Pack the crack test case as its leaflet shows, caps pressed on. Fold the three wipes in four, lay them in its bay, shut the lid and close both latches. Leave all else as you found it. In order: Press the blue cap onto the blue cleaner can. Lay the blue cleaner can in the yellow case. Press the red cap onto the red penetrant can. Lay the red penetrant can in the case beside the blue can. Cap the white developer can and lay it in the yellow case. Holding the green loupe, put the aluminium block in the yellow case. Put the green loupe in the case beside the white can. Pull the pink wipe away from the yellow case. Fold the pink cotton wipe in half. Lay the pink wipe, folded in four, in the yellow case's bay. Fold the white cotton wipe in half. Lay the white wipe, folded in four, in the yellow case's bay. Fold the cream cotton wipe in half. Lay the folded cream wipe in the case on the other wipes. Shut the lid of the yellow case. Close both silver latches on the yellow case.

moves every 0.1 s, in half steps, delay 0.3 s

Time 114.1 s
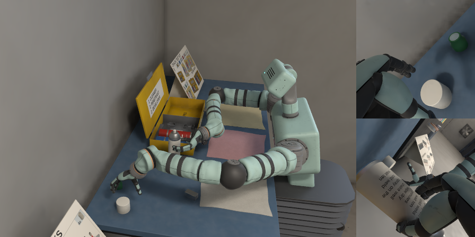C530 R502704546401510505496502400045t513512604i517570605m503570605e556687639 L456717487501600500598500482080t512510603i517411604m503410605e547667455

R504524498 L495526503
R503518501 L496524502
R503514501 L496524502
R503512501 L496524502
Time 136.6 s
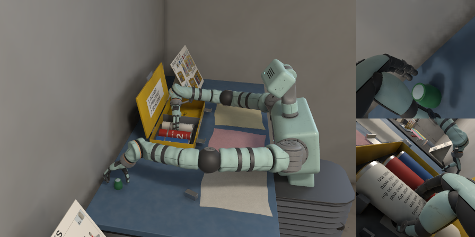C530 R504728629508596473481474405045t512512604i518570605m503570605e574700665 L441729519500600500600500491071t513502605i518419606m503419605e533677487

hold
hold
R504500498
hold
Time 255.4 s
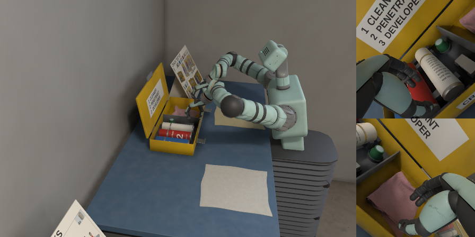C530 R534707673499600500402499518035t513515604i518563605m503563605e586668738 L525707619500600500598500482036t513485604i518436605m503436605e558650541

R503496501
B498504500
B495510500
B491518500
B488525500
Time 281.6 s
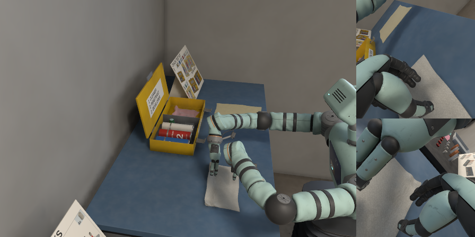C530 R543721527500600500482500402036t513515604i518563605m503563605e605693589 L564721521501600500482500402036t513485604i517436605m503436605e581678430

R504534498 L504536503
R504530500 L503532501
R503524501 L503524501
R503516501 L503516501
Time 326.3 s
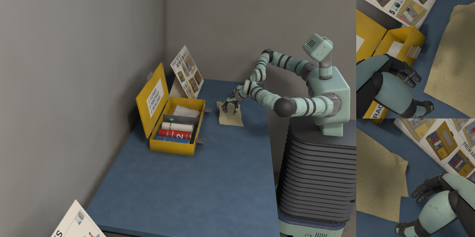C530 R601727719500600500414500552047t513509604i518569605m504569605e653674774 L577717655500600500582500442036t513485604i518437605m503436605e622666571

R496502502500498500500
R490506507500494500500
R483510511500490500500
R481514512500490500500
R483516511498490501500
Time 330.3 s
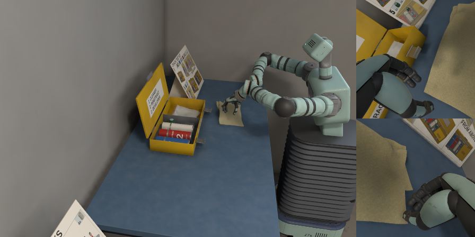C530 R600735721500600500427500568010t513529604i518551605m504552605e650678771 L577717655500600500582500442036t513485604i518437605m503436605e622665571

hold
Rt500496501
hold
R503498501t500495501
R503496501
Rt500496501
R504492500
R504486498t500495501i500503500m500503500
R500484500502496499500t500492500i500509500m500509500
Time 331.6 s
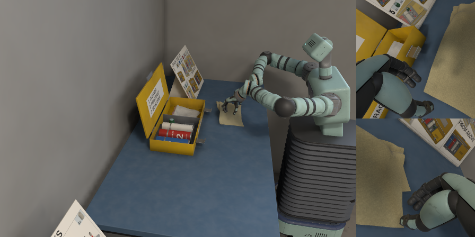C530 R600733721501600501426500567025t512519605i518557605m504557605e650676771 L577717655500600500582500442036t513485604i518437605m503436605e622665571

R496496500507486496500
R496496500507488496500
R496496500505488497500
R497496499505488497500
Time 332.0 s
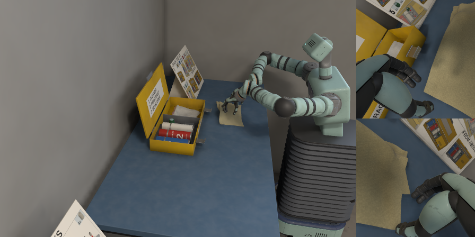C530 R599733721503600507420499559049t512509604i518570605m504570605e649677770 L577717655500600500582500442036t513485604i518437605m503436605e622665571

R497496499507488496500
R496496500507486496500
R496498500507488496500
R497502499505490497500
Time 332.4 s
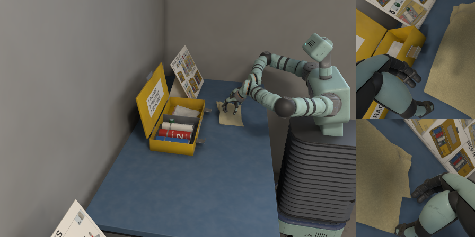C530 R598733721505599512414498552050t512508604i518570605m504571605e649677770 L577717655500600500582500442036t513485604i518437605m503436605e622665571

R499504498504492498500
R502506499
R503506501
R503504501
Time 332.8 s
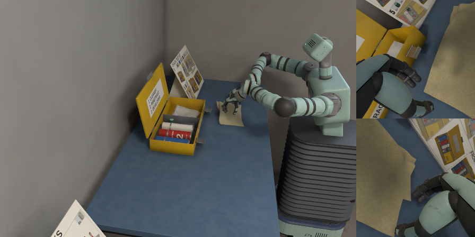C530 R596733721507598517410498544050t512508604i518570605m504571605e648678770 L577717655500600500582500442036t513485604i518437605m503436605e622665571

hold
hold
R502498499
hold
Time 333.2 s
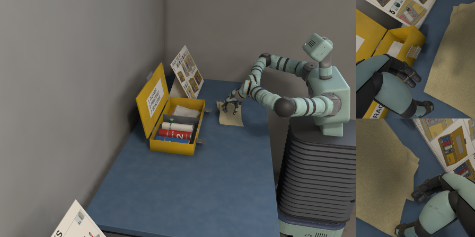C530 R596735721507598518410498543050t512508604i518570605m504571605e648679770 L577717655500600500582500442036t513485604i518437605m503436605e622665571

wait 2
R503498501
R503500501
hold
R503498501
R503500501
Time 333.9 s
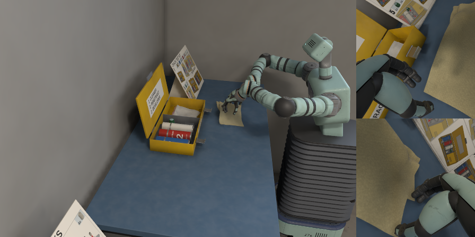C530 R596735721507598518410498543050t512508604i518571605m504571605e648680770 L577717655500600500582500442036t513485604i518437605m503436605e622665571

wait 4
R504498500500502500500t500506500i500495500m500495500
R507498501500508500500t500512500i500489500m500489500
R507500501499510498500t500512500i500488500m500488500
R509500500499512498500t500511500i500488500m500488500
R511500499502512499500t500510500i500489500
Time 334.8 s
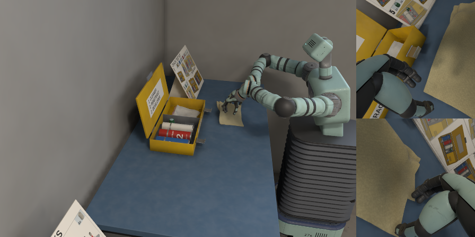C530 R597735721507598518411498545042t512512604i517567605m504566605e648679769 L577717655500600500582500442036t513485604i518437605m503436605e622666571

R509500500502512499500t500503500i500494500m500495500
R508500498500512500500t500504500i500495500m500496500
R508502498499512498500t501500500i500498500m500499500
R509502500499510498500t501512496i500491497m500496498
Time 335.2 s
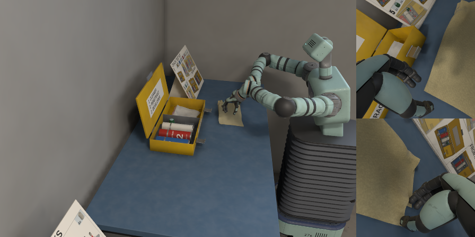C530 R598735721509598517415498553019t512524605i517555606m504555605e647677767 L577717655500600500582500442036t513485604i518437605m503436605e622666571

R511502499500510500500t503523491i500483494m500492497
R510500497500512500500t503526489i500482493m500491496
R508498498499512498500t502516493i499490496m500494498
R507498496500512500500t501507498i499494498m500498500
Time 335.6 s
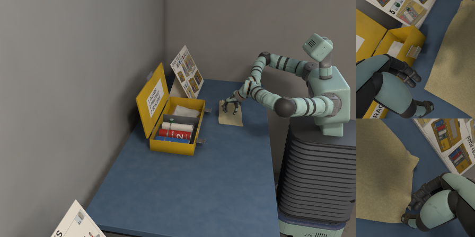C530 R599736721510598516420498560002t513533602i517546603m504550604e646676766 L577717655500600500582500442036t513485604i518437605m503436605e622666572

R507498496500512500500t501501500i498496499m500500501
R508500498500508500500t501498502i500497500m500501502
R504500500500504500500t501497502i500498500
Rt501497502i500499500m500501501
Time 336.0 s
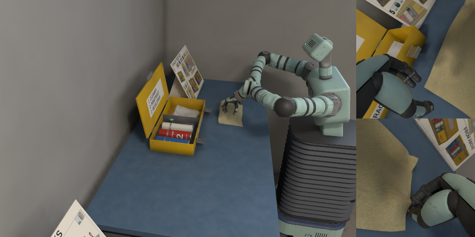C530 R601736720512598515426498567000t512539600i518545603m504546603e644673763 L577717655500600500582500442036t513485604i518437605m503436605e622665571

Rt501497501
Rt501497501i500501501
Rt501497501m500501501
Rt500497501i500502501
hold
R503502501
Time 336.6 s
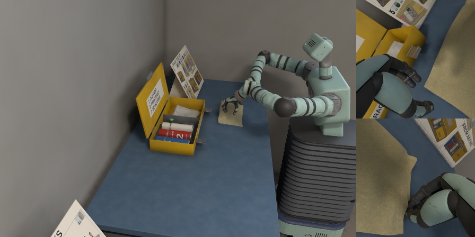C530 R601735720512598515427498569000t513533603i518544604m504547604e644673763 L577717655500600500582500442036t513485604i518437605m503436605e622665571

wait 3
R505502502t500499500
R510504502
R511502504
R513502503
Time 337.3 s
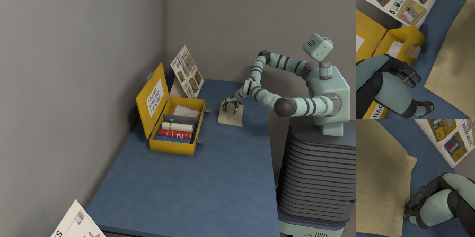C530 R601735720512598515427498569002t513531604i517544604m504548605e644673763 L577717655500600500582500442036t513485604i518437605m503436605e622666571

R513502503
R511500504
R510500502
R512500501
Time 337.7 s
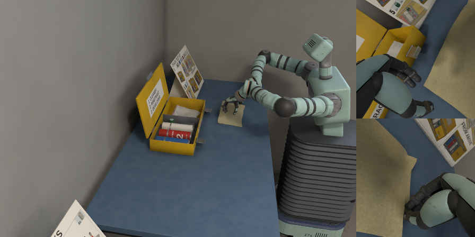C530 R603735720512598515427498568003t513530604i517544604m504548605e645672763 L577717655500600500582500442036t513485604i518437605m503436605e622666571

R512500501i500502501
R511500499
R511500499t500496501i500509501m500504500
R503498501500500500500i500510501
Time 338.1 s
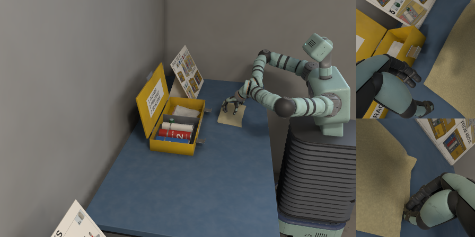C530 R605735720512598515427498569003t513530604i517544604m504548605e645671764 L577717655500600500582500442036t513485604i518437605m503436605e622666571

Ri501510501m500504500
R500498500t500499500i501507501
hold
hold
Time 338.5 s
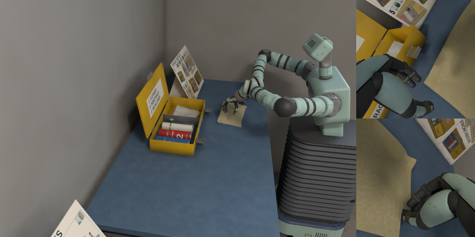C530 R605735720512598515427498569012t512527605i517552605m504551605e645671764 L577717655500600500582500442036t513485604i518437605m503436605e622666571

hold
R503496501i500501500
R503494501
R503490501i500499500
R504484500500498500500i500497500
R509482496497494499500
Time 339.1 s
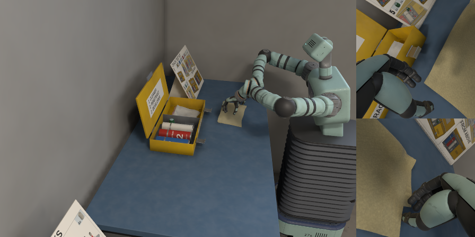C530 R605735720512598515427498569014t513527604i518555605m504552605e645671764 L577717655500600500582500442036t513485604i518437605m503436605e622666571

R513484489496488496500
R517488485495482494500
R522492480492478493500
R522494478492478493500
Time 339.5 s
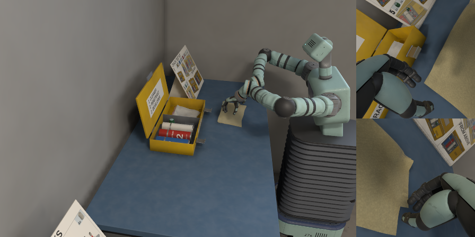C530 R606732720512598514425500566013t513527604i518553605m504552605e646669765 L577717655500600500582500442036t513485604i518437605m503436605e622665571

R522496478492476493500
R523498480492476493500
R520498481494480492500
R513502487495486494500
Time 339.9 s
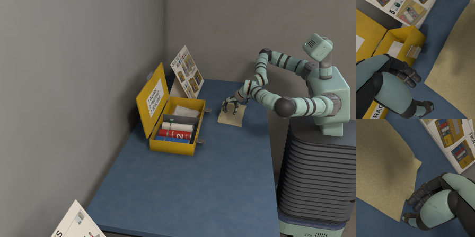C530 R610731715515598511415507553013t513527604i518553605m504552605e648671768 L577717655500600500582500442036t513485604i518437605m503436605e622665571

R510508493496492497500
R505510497
R502508499
R503504501
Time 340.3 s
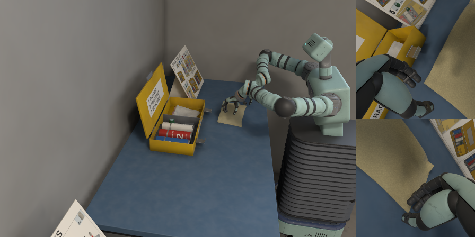C530 R614732711519598509409513540013t513527604i518553605m504552605e648674769 L577717655500600500582500442036t513485604i518437605m503436605e622665571

R503502501
hold
hold
hold
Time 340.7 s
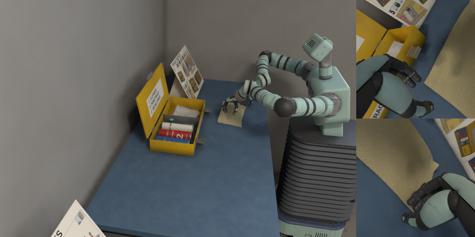C530 R614734711519598509409514540013t513527604i518553605m504552605e648675769 L577717655500600500582500442036t513485604i518437605m503436605e622665571

hold
R504500498
hold
R503498501
R503500501i500499500
hold
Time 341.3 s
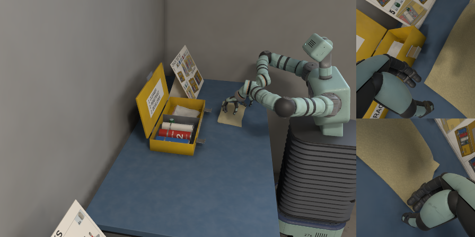C530 R614735711518598509409513540013t513527604i518553605m504552605e648675769 L577717655500600500582500442036t513485604i518437605m503436605e622665571

R503500501
Ri499500500
R501500502
R498502505i500501500
R496500506
R495500507i500503501
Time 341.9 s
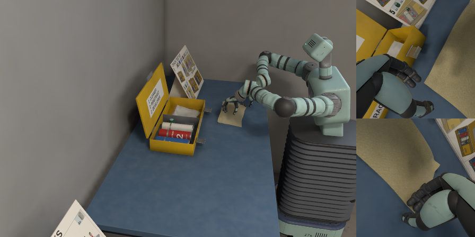C530 R614735711518598509409513540012t513527604i517550605m504552605e648676769 L577717655500600500582500442036t513485604i518437605m503436605e622666571

R495500507i500504501
R495502507i500505501
R495502507i500506502
R495502507
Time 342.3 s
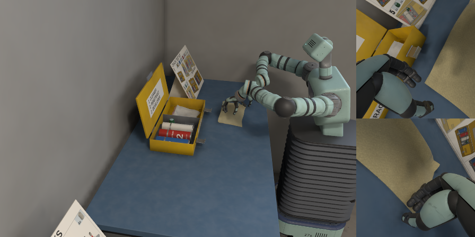C530 R613735713518598509409513540011t513527604i517549604m504552605e649676770 L577717655500600500582500442036t513485604i518437605m503436605e622666571

R493502508i501507502
R493504508i501508502
R495504507i501509502
R495504507i501510503
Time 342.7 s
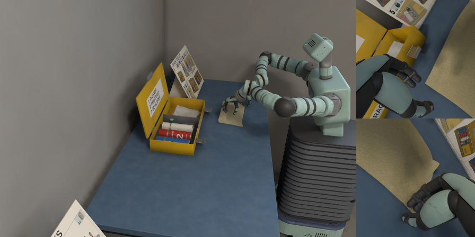C530 R611735714518598509409513540011t513527604i517548604m504552605e649677771 L577717655500600500582500442036t513485604i518437605m503436605e622666572

R493504508i501511503
R494504510i501512503
R494504510i501512503
R493504508i501512503
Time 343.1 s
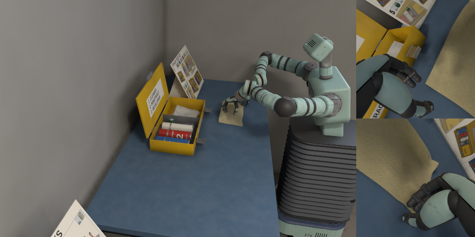C530 R609735715518598509409513540011t513527604i518549604m504552605e650677771 L577717655500600500582500442036t513485604i518437605m503436605e622666572

R495504507i501513503
hold
hold
Ri501513502
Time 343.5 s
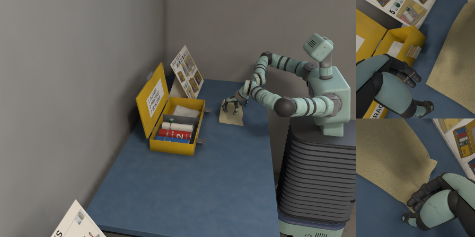C530 R607735716518598509409513540012t513527604i518550605m504552605e650678772 L577717655500600500582500442036t513485604i518437605m503436605e622666572

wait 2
R501502502
R501498502 L501498502500502500500
R501492502 L504498503
R500484500498496501500t500494500i500513501m500506500 L506496504500502500500
R496474500497492504500t500488500i500516499m500511500 L506496504500504500500
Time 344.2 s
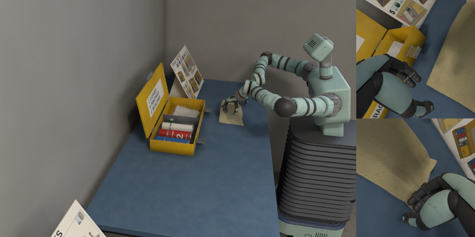C530 R607735716518598509409513540014t513527604i518555606m504552605e650677772 L577717655500600500581500442036t513485604i518437605m503436605e622666572

R492468502496488504500i499504498 L507496505500506500500
R487468500495484507500i499497498m500507500 L507496505500508500500
R484472499494480510500i500492499 L509496509500508500500
R479476499490476512500i500495500 L508498512500510500500
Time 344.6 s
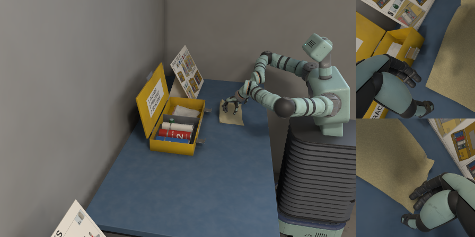C530 R606731717516598508407512536032t513520604i518571607m504559605e652676774 L578717656500600500580500440036t513485604i518437605m503436605e622666572

R476476501490472512500 L510498515500512500500
R476476501492472511500 L513498518500516500500
R475478499494472510500 L514498520500518500500
R473480495493470508500 L515498522500518500500
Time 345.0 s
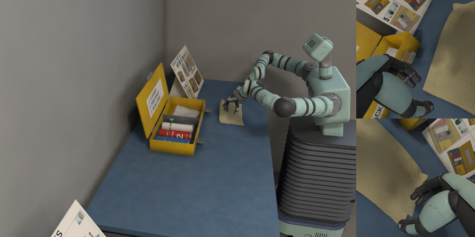C530 R601725716508600504402507519036t512515604i518564605m504564605e656679778 L579717658500600500575500434036t513485604i518437605m503436605e621666572

R472484494494470505500 L515498522500520500500
R471488495497470504500 L515496522500520500500
R470488493499468503500 L515498522500520500500
R471488490498468501500 L515498522502522499500
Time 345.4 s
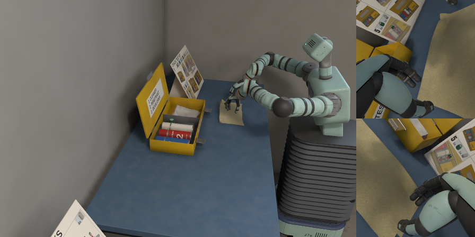C530 R595721716502600500400502496036t512515604i518563605m504564605e658682780 L582717662500600500566500425036t513485604i518437605m503436605e620667575

R472490489500468500500 L515498522502522499500
R472490489500468500500 L515498522500522500500
R476492487498468501500 L516500519500520500500
R480494487499468503500 L516500519500520500500
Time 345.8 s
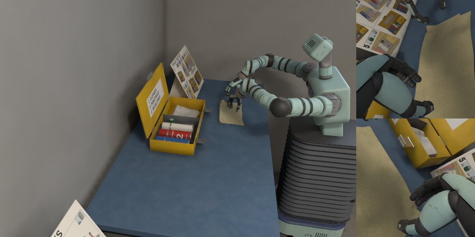C530 R588719714501600500404501472036t512515604i518563605m504564605e656684778 L585717667500600500552500415036t513485604i518437605m503436605e619669577

R486496485501468502500 L515498522500522500500
R487498482501470502500 L514498520500522500500
R487500482500470500500 L514500520500520500500
R488500481500468500500 L514500520500520500500
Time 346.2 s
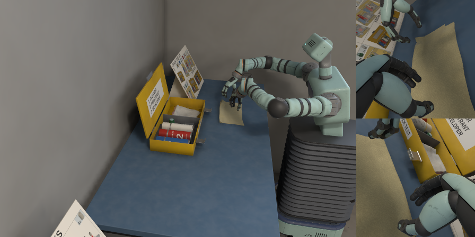C530 R582718711501600500414501449036t512515604i518563605m504564605e653686775 L588717672500600500538500407036t513485604i518437605m503436605e617671580

R490498480498468501500 L512500521500522500500
R490498480498468501500 L512502521502522499500
R490502480501468502500 L512504521500520500500
R493502477501468502500 L511504522501520502500
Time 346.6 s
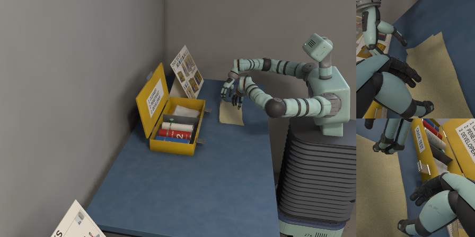C530 R579719707501600500429501430036t512515604i518563605m504564605e649689770 L590718676500600499522499403036t513485604i518437605m503436605e615673584

R495504476500468500500 L511504522501522502500
R496506473500470500500 L510504520500522500500
R496506473500470500500 L508506521500520500500
R498508474500468500500 L508506521500520500500
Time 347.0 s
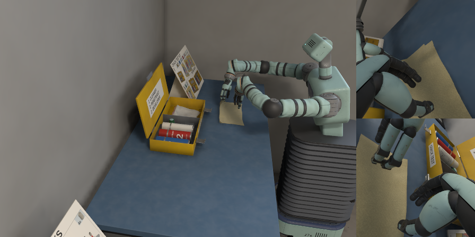C530 R576720703501600500448500414036t512515604i518563605m504564605e644691763 L592719681500600500506500400036t513485604i518437605m503436605e613677589

R499508476498472501500 L507504519500520500500
R499504480499476503500 L508502516500516500500
R499502485501482502500 L508502512500510500500
R501500488500490500500 L505500506500506500500
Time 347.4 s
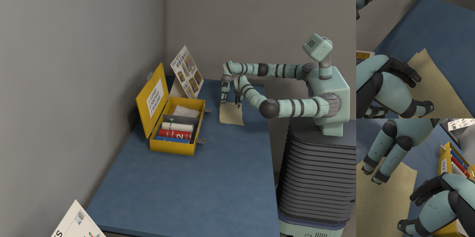C530 R575722697501600500470500405036t512515604i518563605m504564605e640693755 L594721686500600500490500401036t513485604i518437605m503436605e612680595

R502500495500496500500
R504498498 L503498501501502502500
hold
L503496501500500500500
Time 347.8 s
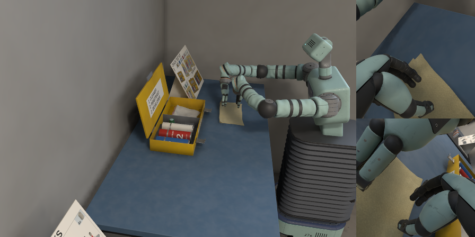C530 R574723694501600499481500402036t512515604i518563605m504564605e639693751 L595722688500600500482500402036t513485604i518437605m503436605e612681597

hold
hold
R502502499 L500504500
R501508497 L500510500
R499516498501498502500 L499520503
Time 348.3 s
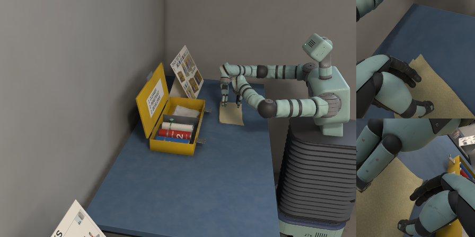C530 R575723694501600500481500402036t512515604i518563605m504564605e639693752 L595722688500600500482500402036t513485604i518437605m503436605e612681597

R497524499 L497528504
R499528498 L497530504502500499500
R501526497 L497530504
R502522499 L501526502e499512507
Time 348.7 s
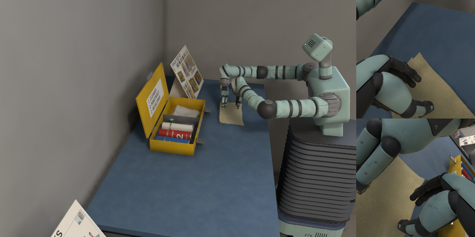C530 R574726693500600500482500402036t512515604i518563605m504564605e639695751 L594726689500600500482500402036t513485604i518437605m503436605e611684598

R503518501501500502500 L503520501e500508504
R503512501 L502512499
R502506499 L502508499
hold
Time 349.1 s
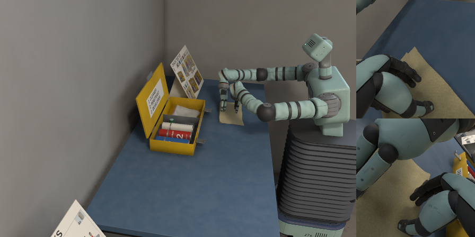C530 R573733693500600500482500402036t512515604i518563605m504564605e639699750 L593732690500600500482501402036t513485604i518437605m503436605e611687599

hold
hold
R504498500 L502498499
L502502499
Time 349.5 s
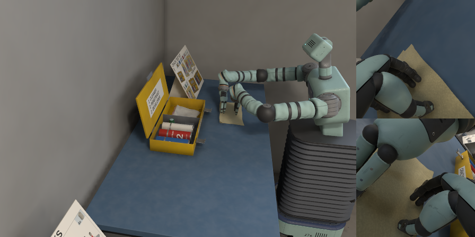C530 R573734693500600500482500402036t512515604i518563605m504564605e639699750 L593734690500600501482501402036t513485604i518437605m503436605e612688599

R503500501 L503504501
L504504500
R502498499 L504504498
R502498499
R502500499
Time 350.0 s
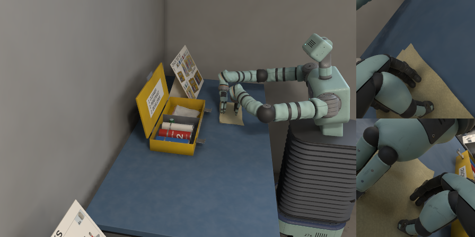C530 R573735693500600500482500402036t512515604i518563605m504564605e639699750 L593735690500600501482501402035t513485604i518437605m503437605e612688599

hold
Lt500501500i500499500m501499500
R503500501
Rt500505500i500495500m500495500 Lt500496500i500504500m500505500
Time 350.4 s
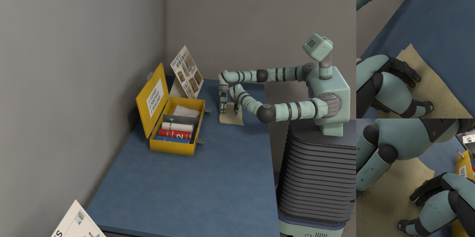C530 R573735693500600500482500402036t512515604i518563605m504563605e639700750 L593735690500600501482501402036t513485604i518436605m504436605e612689599

Lm500505500
Ri500495500
Rt500504500i500495500m500495500 Lt500496500i500504500m500505500
R502502499t500504500i500495500m500496500 Lt500496500i500504500m500505500
Rt500504500i500494500m500496500 Li500504500
Rt500504500i500494500m500496500 Lt500496500i500504500m500505500
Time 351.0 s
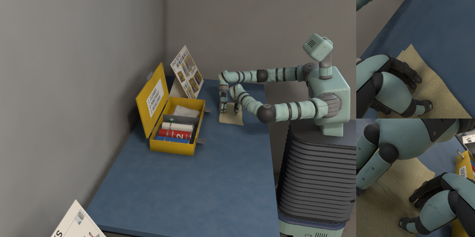C530 R574735693500600500482500402026t513519604i518559605m504558605e639700750 L593735690500600501482501402029t512482604i518440605m504441605e612689599

R501502502t500505500i500494500m500496500 Lt501496500i500504500m500505500
Rt500505500i500493500m500496500 Lt501496500i500504500m500505500
Rt500505500i500493499m500495500 Lt501495500i500504500m500505500
R501502502t500505500i500492499 Li500504500m500505500
